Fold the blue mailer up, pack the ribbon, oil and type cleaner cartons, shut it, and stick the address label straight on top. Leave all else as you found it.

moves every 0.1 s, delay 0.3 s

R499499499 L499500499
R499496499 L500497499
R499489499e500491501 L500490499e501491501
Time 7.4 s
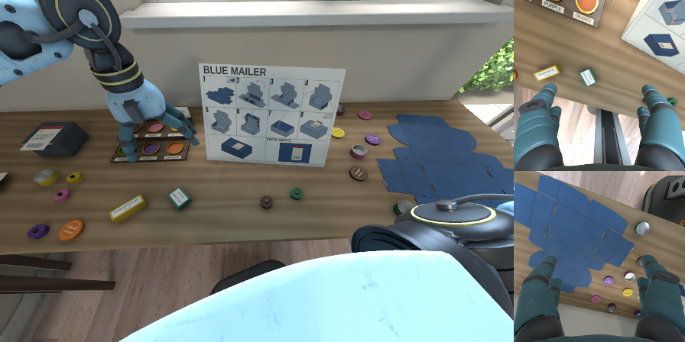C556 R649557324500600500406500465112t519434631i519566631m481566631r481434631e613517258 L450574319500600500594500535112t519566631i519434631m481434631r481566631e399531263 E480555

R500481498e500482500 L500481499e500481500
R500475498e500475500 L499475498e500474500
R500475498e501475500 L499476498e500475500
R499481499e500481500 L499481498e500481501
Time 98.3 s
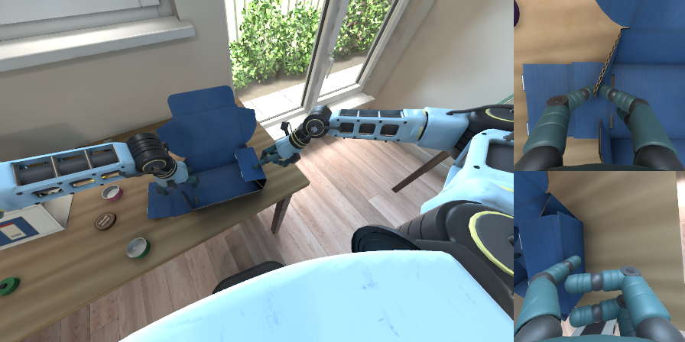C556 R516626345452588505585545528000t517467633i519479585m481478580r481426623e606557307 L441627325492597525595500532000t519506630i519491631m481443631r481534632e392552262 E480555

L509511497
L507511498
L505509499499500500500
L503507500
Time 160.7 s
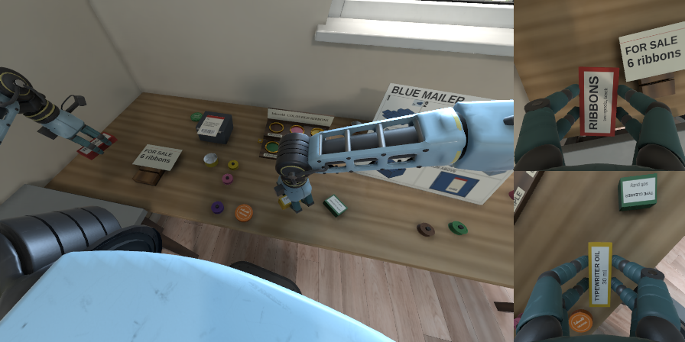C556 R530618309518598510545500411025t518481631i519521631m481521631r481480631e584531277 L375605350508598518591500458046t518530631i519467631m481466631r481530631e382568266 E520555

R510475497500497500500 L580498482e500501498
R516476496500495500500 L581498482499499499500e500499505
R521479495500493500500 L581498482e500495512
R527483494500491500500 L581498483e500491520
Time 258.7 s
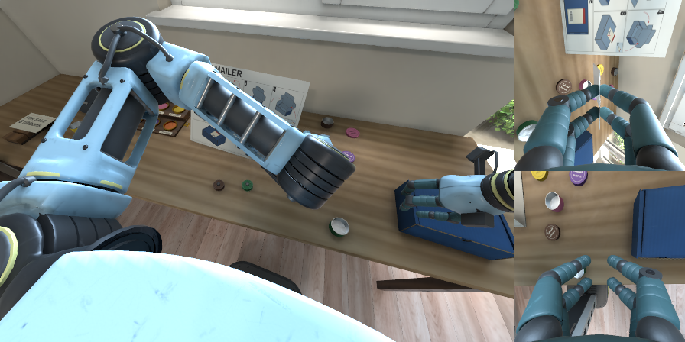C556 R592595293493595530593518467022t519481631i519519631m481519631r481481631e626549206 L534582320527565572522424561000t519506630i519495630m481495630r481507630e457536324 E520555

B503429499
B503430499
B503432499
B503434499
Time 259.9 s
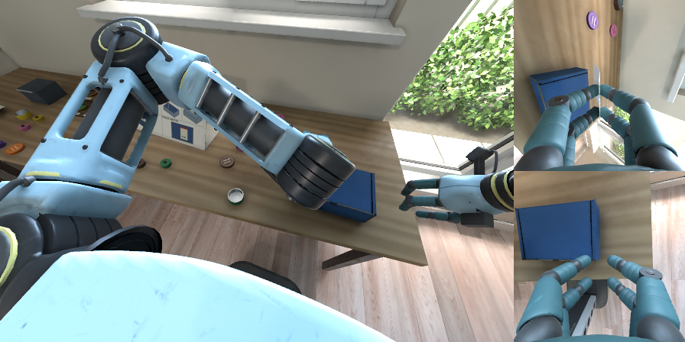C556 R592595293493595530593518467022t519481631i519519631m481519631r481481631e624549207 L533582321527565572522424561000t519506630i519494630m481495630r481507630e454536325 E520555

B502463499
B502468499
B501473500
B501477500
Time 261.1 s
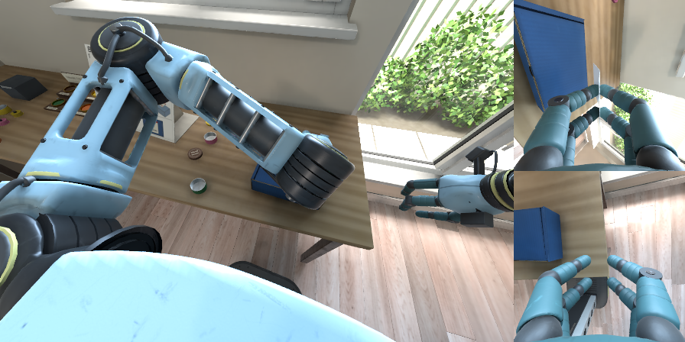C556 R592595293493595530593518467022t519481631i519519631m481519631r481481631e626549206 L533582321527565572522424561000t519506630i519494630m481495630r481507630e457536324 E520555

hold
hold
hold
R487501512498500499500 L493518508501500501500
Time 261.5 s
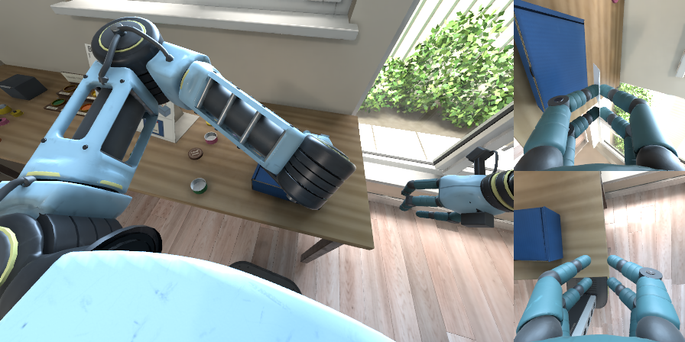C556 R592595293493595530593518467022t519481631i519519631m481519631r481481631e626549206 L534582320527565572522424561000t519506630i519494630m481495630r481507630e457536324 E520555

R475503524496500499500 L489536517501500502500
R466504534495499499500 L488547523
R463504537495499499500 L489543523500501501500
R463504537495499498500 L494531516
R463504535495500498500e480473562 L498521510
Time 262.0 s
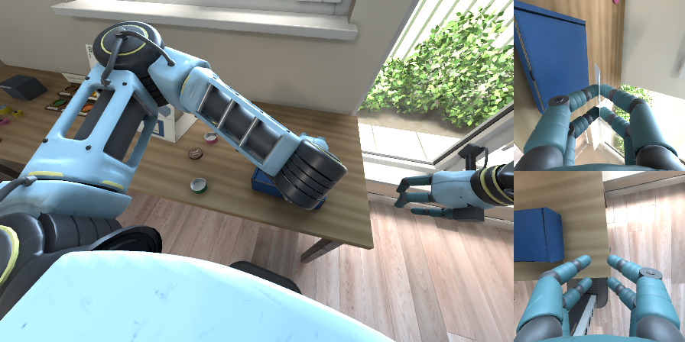C556 R586596299494596526593515466022t519481631i519519631m481519631r481481631e626541218 L531592325525564572523424560000t519506630i519494630m481495630r481506630e454540326 E520555

R463504535495500499500e475478560 L500515503
R463503536496499499500 L499513498
R462504537496499499500 L497512494
R462504537496499499500 L496512491
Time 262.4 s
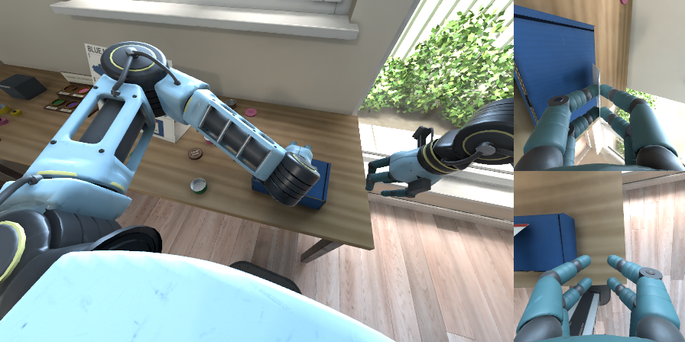C556 R576597310495598520593511466022t519481631i519519631m481519631r481481631e620532239 L530600329526564572524424560000t519506630i519494630m481495630r481506630e452545326 E520555

R462504536495500499500 L496513491e507504499
R463504536495500499500 L497513491e506504500
R463504536495499499500 L497513492i500511495
R464504536496499499500 L497513492
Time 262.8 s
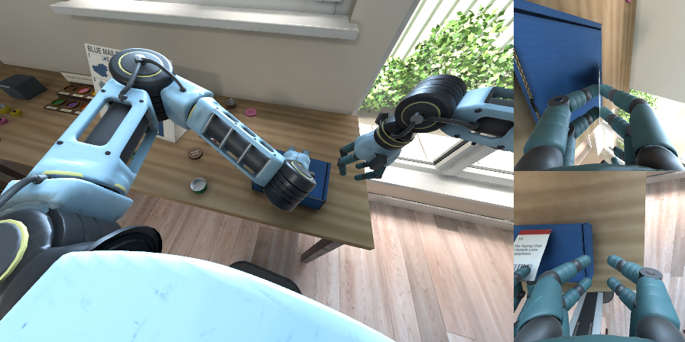C556 R562599324497599513594507466022t519481631i519519631m481519631r481481631e609529257 L530605327526564572524424560000t519506630i519494630m481495630r481506630e454547326 E520555

R464505536496499499500 L497514493
R464504536496500499500 L498514494
R465504534496500499500 L498514495
R469503530496500499500 L498513495
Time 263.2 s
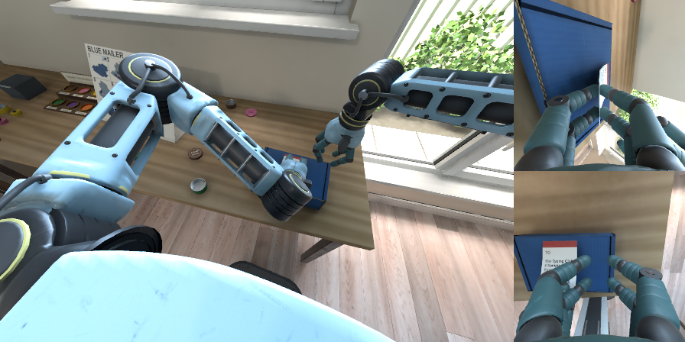C556 R551601335498600507594504467022t519481631i519519631m481519631r481481631e594532272 L529610325526564572524424560000t519506630i519494630m481495630r481506630e456549326 E520555

R477502521498499499500 L499509496
R486501513 L499505497
R493500505
hold
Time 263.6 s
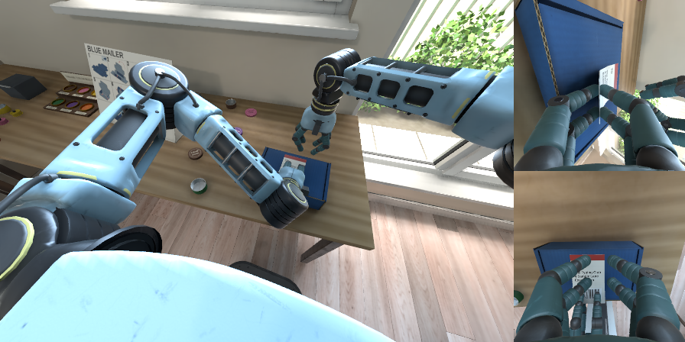C556 R540602346500600500594500467022t519481631i519519631m481519631r481481631e578537281 L528615324526564572524424560000t519506630i519494630m481495630r481506630e457552326 E520555

R500499499500500500500
hold
R500500499
hold
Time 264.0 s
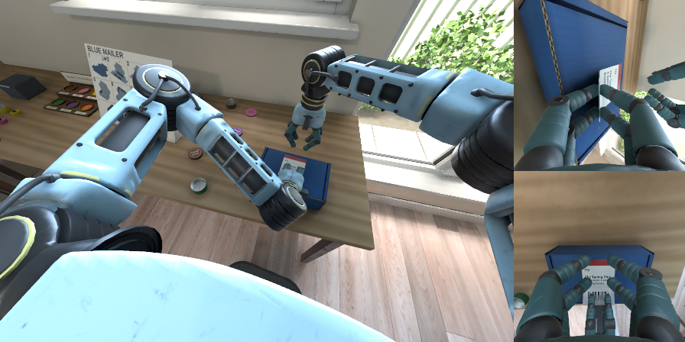C556 R537603349500600500595500467022t519481631i519519631m481519631r481481631e575538282 L528615323526564572524424560000t519506630i519494630m481495630r481506630e457552326 E520555

hold
hold
hold
R501499499 L501500498
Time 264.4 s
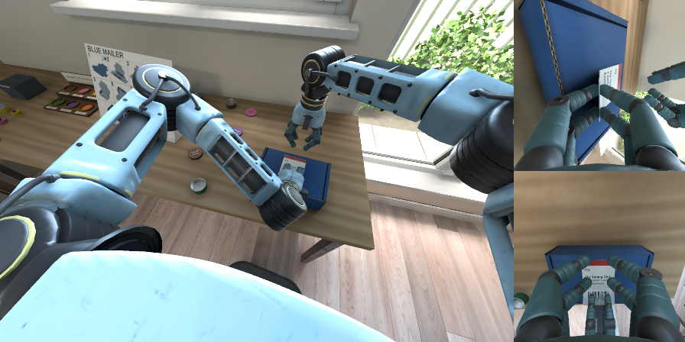C556 R537603349500600500595500467022t519481631i519519631m481519631r481481631e575539283 L528615323526564572524424560000t519506630i519494630m481495630r481506630e457552326 E520555

R502499499 Lm500510496
hold
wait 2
R499507490
R497514482
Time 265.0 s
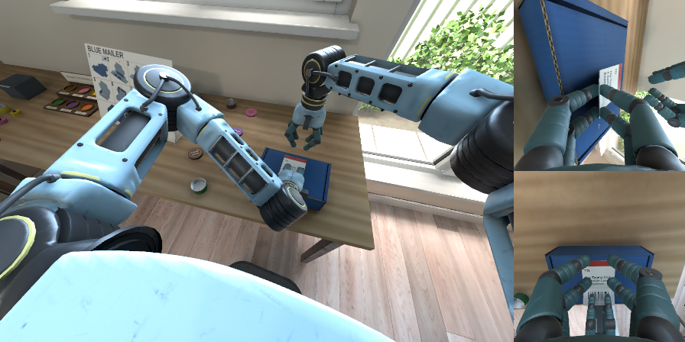C556 R537603349500600500595500467022t519481631i519519631m481519631r481481631e575539282 L528616323526564572524424560000t519506630i519494630m481495630r481506630e458552326 E520555

R496519476
R496520476e513498495
R496520479
R497520484
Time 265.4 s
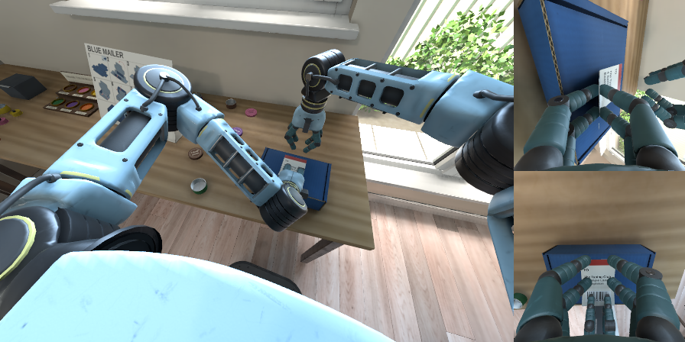C556 R537606345500600500595500467022t519481631i519519631m481519631r481481631e579538281 L528616323526564572524424560000t519506630i519494630m481495631r481506630e458552326 E520555

R499519490
R500517495
R500515498
R500512499
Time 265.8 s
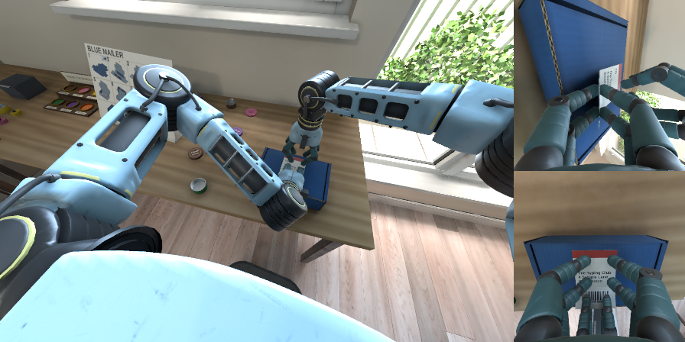C556 R535614339500600500595500467022t519481631i519519631m481519631r481481631e581539281 L528615323526564572524424560000t519506630i519494630m481495631r481506630e458552326 E520555

R500509499 Lm500511495
Rt500499500
Rr500499501
hold
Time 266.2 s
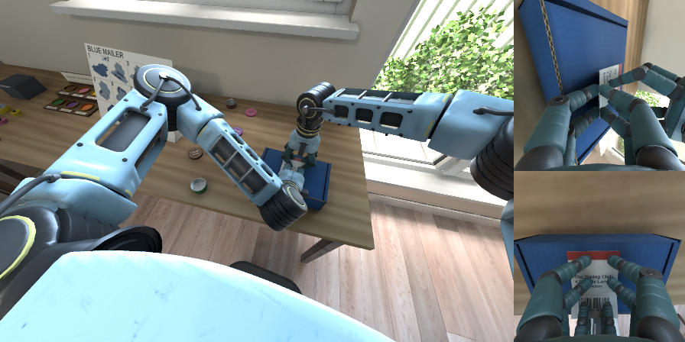C556 R535617339500600500595500467021t519482631i519519631m481519631r481482630e582540281 L529616323526564572524424560000t519506630i519494630m481495631r481506630e458552327 E520555

hold
Ri500501501 Lt500495497i500506497m500506497r500492496
Rt500498501r500498502 L501498499t500499500i500499500m500499500r500499500
Lt500502500i500498500m500498500r500502500
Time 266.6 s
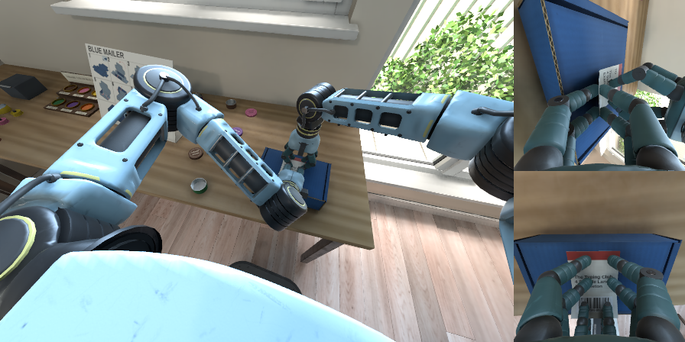C556 R536617339500600500595500467021t519482631i519519631m481519631r481482630e581540282 L529616324526564572524424560000t519506630i519494630m481495631r481506630e458552327 E520555

Lt500505500i500496500m500496500r500504500
L500499499t500509500i500493500m500491500r500508500
Rr500497502 Lt500508501i500492500r500508501
Rm500499501 Li500492500r500505501
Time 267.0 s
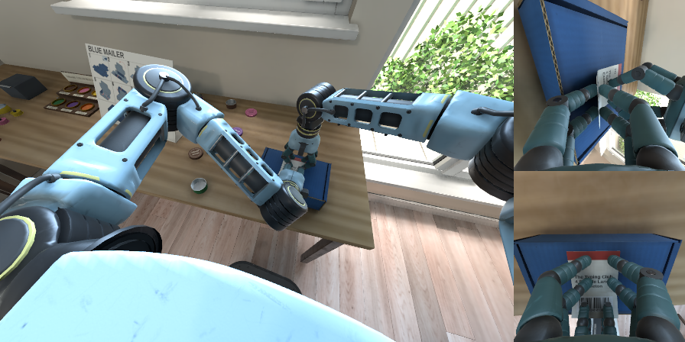C556 R536617339500600500594500467021t519482631i519519631m481519631r481482631e582540282 L529615324526564572524424560000t519508630i519491631m481492631r481508630e458552327 E520555

Rt500497501
Li500495500r500501500
L500499499t500501500i500496500
Ri500502501r500497501
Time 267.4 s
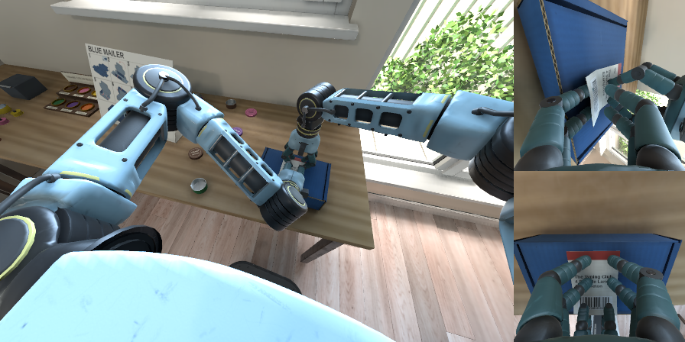C556 R536616339500600500595500467021t519481631i519519631m481519631r481482631e581540282 L529615324526564572524423560015t519515631i519484631m481485631r481515631e458552327 E520555

L500498499
hold
hold
Rr500496501 L499498498
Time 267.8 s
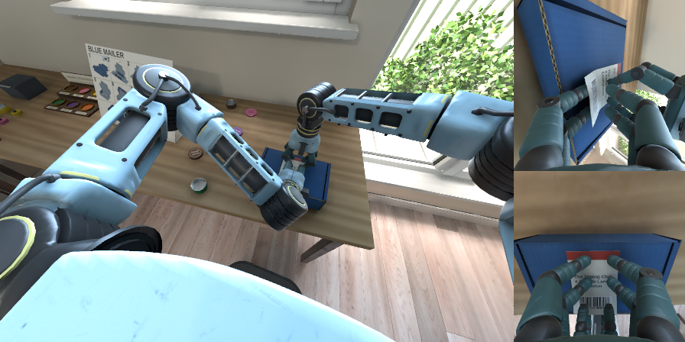C556 R536616339500600500595500467021t519481631i519518631m481519631r481481631e581540282 L529615324526564572524423560017t519516631i519483631m481484631r481516631e458552327 E520555

Rr500496502 L498498495i500500501
Ri500503502m500501500 L497498492
L496499489i500502500
L495498487e507498498
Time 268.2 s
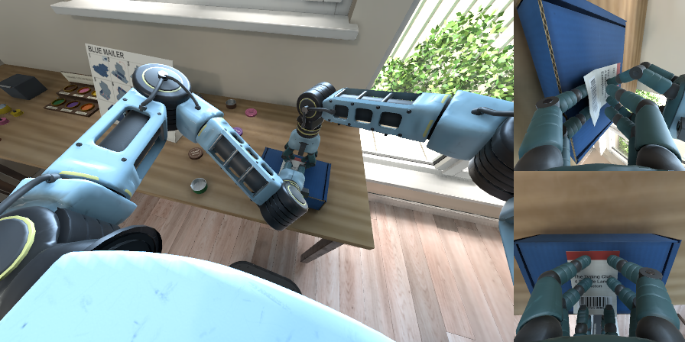C556 R535616339500600500595500467021t519481631i519518631m481519631r481481631e581540282 L529614323526564572524423560019t519516631i519481632m481484631r481516631e458552327 E520555

L495498489i500502499e509493497
L496496488e509487498
Ri500504501 L495494486500500501500i500502500e512487496
L493492488496499502500i500501500
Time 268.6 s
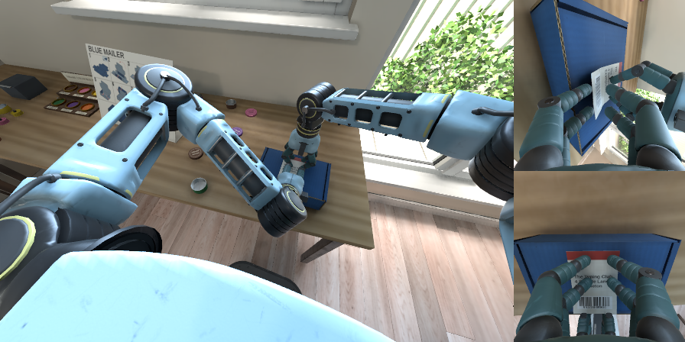C556 R536616339500600500594500467022t519481631i519518631m481519631r481482631e582540282 L527614320526564572524423560018t519516631i519482631m481484631r481516631e459551327 E520555

Rr500495502 L489491493489499504500
R500506499 L487490499482498505500
R500502499 L485489502479498506500
R495499501 L482488504478498506500
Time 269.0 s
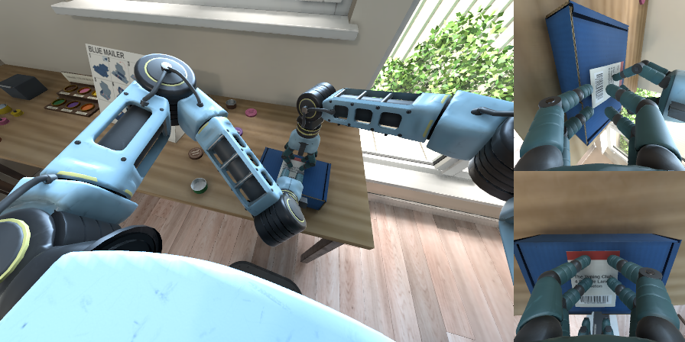C556 R535617339500600500595500467022t519481631i519518631m481519631r481482631e581540282 L525612315524568569525427563016t519516631i519484631m481484631r481516631e460547326 E520555

R487497503i500504501 L478487508478499507500
R484500505 L473486514478499507500
R487506503t500501500i500501500r500499500 L466485521478500507500
R495509501i500498500r500503499 L460484526478500507500
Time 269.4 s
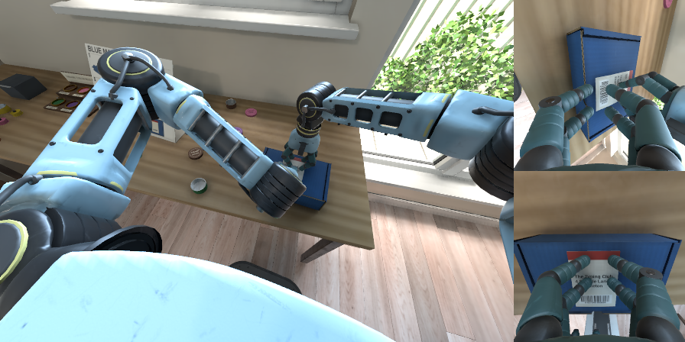C556 R533616339500600500595500467027t519479632i519522632m481519631r481478633e580540281 L517607316516587547529450582016t519516631i519484631m481484631r481516631e445545326 E520555

R498509499t500502499i500496499r500503498 L456483531478502508500
R500507499i500494499r500503498 L454482535480504508500e453498482
R500502499i500493499r500503499 L452481539482508508500
R498497492i500496499m500498499r500503499 L451480540485510507500
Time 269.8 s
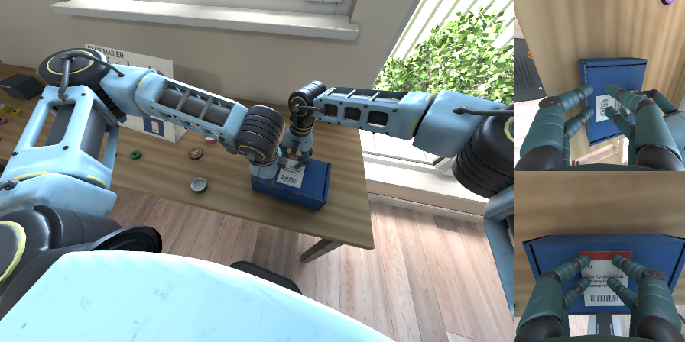C556 R531617341501600501594499467028t519481631i519524632m481519631r481479632e577541283 L506603324510596526532472591016t519516631i519484631m481484631r481516631e426545323 E520555

R493491479t500504499i500492498m500493498r500507498 L450479540487512507500
R489491467t500507498i500490497m500488496r500511497 L458482531490511506500
R487496460t500499501i500499501m500502501r500498501 L475488517
R490505466 L490495505498503502500
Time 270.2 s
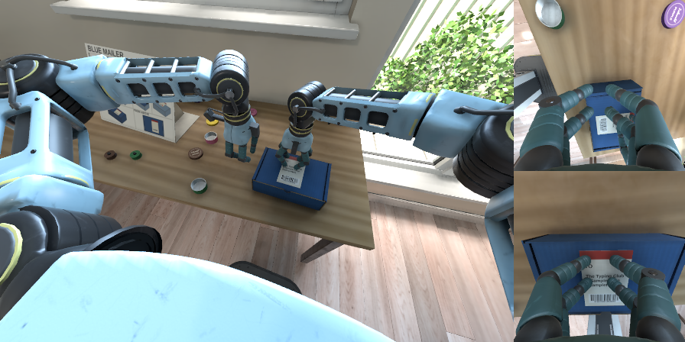C556 R530616338501600500595499467023t519482631i519520631m481517631r481483630e579540282 L489596337503600505543494590016t519516631i519484631m481484631r481516631e413545316 E520555

R495513479m500507502
R499513491 L501500500
R500509497i500501500
R500504498t500499500
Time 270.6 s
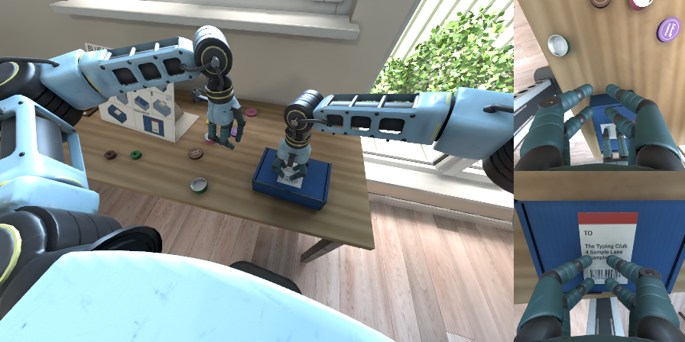C556 R527616327500600501595500467021t519482631i519518631m481518631r481483631e582537280 L482593341501600499549500587016t519516631i519484631m481484631r481516631e410545315 E520555

R500500498
R505497496
R513495494
R517497493
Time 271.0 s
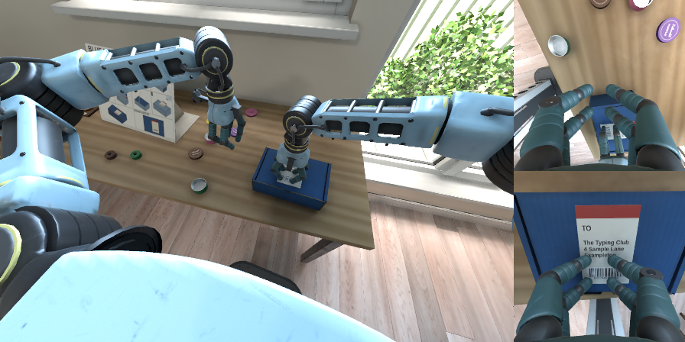C556 R527617327500600501595500467021t519482631i519519631m481519631r481481631e582537280 L482593342501600500549500587016t519516631i519484631m481484631r481516631e411545315 E520555

R513505495e508498496
R506510497
hold
hold
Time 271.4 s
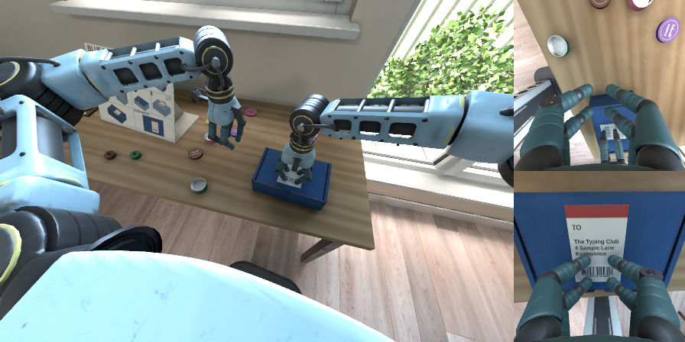C556 R531617325500600500595500467023t519481631i519519631m481519631r481481631e586536278 L482593341501600500549500587016t519516631i519484631m481484631r481516631e410545315 E520555

hold
hold
Ri500499501
hold
hold
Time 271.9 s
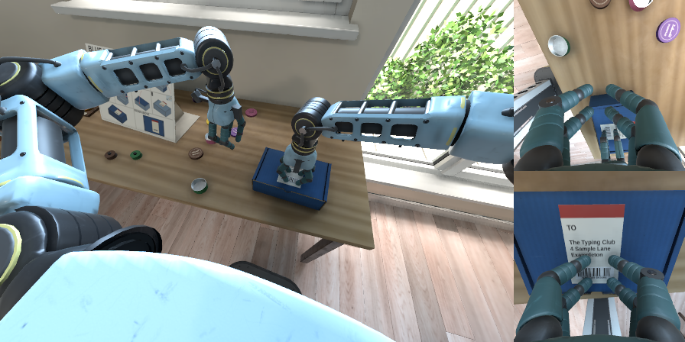C556 R531617326501600501595500467023t519481631i519519631m481519631r481481631e586535279 L482593342501600500549500587016t519516631i519484631m481484631r481516631e411545315 E520555

hold
Rr500499500
Ri500499501 L501500501
Rt499499501
hold
L501500500
Ri500499501
hold
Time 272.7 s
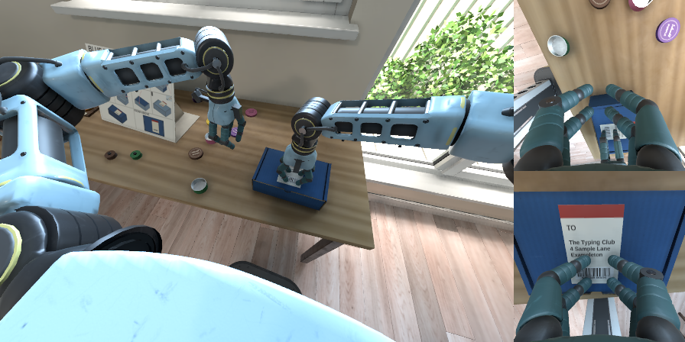C556 R531617326501600501594500467022t518481631i519519631m481519631r481480631e585535279 L482594342501600500549500587016t519516631i519484631m481484631r481516631e411545316 E520555

R501505498t500493501i500505501m500506500r500494500 Lt500506500i500494500m500494500r500507500
R501496498t500478500i500520500m500518500r500482500 Lt500518500i500482500m500482500r500518500
R501484498t500474500i500525500m500518500 L501498499t500521500i500479500m500479500r500521500
R506472497499502501500t499475499i500526499m500514500 L500497499
R515464493500505500500t500494499i500509499 L500496498
R531467487500511500500t500504500i500499500r500497500 L500496498
R545471482500516500500i500495500 L501497498
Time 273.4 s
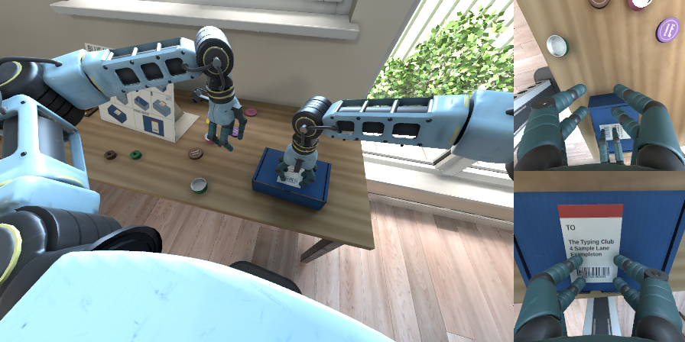C556 R531614325500600500594500467060t519460631i519536632m481533631r481466631e586533277 L482593342500600499549500587049t519534631i519468631m481468631r481532631e411545315 E520555

R555476479499519500500t500505500 L501497499
R558477478499520500500 L501497499
R558478478499520500500e536490460
R557478478499520500500e533491458 L500497499
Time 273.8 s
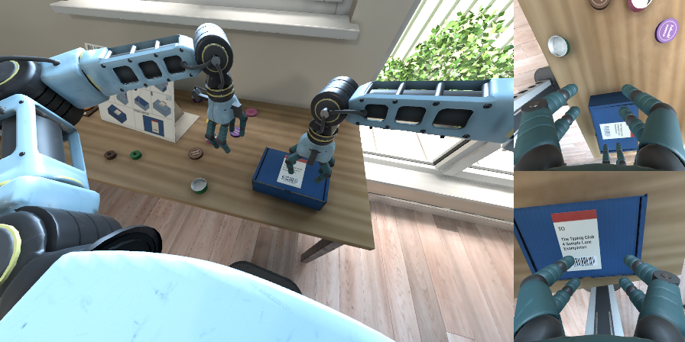C556 R544602320500600501588500452063t518461631i519539631m481538631r481462631e598527268 L482592342501600500549500587059t519538631i519462631m481463631r481537631e411544315 E520555

R554479479499519499500
R549481481499517499500 L500498499
R537486486499512499500 L500498499
R523491491500508499500
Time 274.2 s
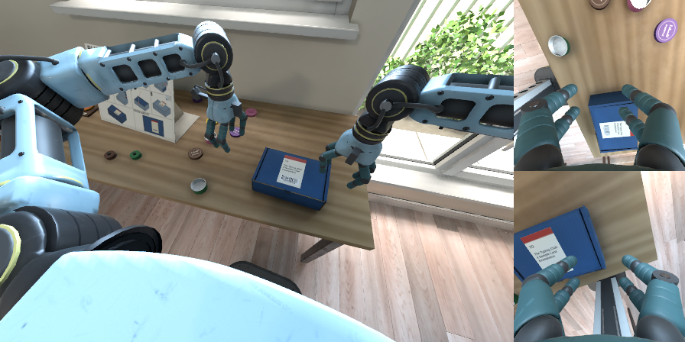C556 R564595313499600501574501433061t518462631i519539631m481538631r481462631e610525253 L482592342501600500549500587059t519538631i519462631m481463631r481537631e411544315 E520555

R511496495 L500499499
hold
hold
hold
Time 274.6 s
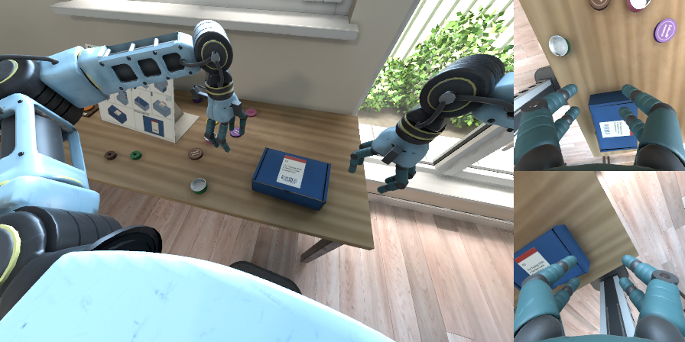C556 R573591310500600501566501425061t518462631i519539631m481538631r481462631e615525245 L482591342500600500549500587059t519538631i519462631m481463631r481537631e411544315 E520555

hold
hold
L499499498
hold
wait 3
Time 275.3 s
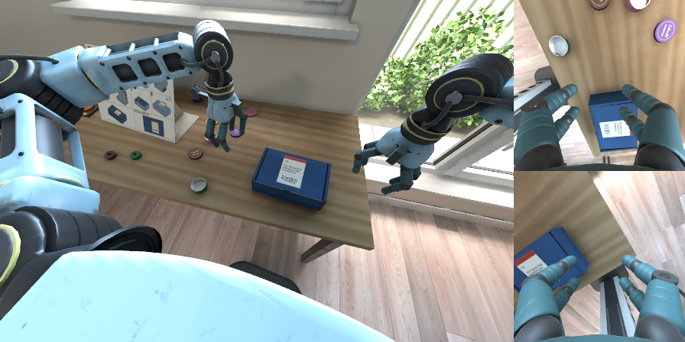C556 R574591309501600500566500425061t518462631i519539631m481538631r481462631e615525245 L482591342500600500549500587059t519538631i519462631m481463631r481537631e411544315 E520555

hold
hold
hold
hold
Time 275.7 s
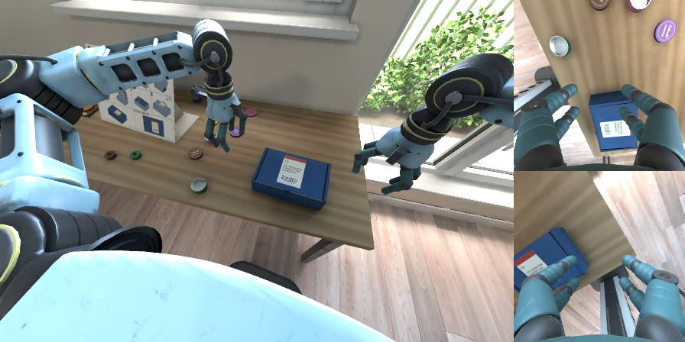C556 R574591309501600500566500425061t518462631i519539631m481538631r481462631e615525245 L482591342500600500549500587059t519538631i519462631m481463631r481537631e411544315 E520555

hold
hold
hold
hold
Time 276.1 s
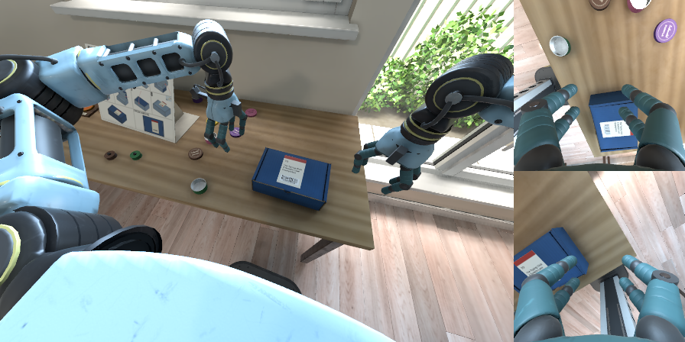C556 R574591309501600500566500425061t518462631i519539631m481538631r481462631e615525245 L482591342500600500549500587059t519538631i519462631m481463631r481537631e411544315 E520555

done
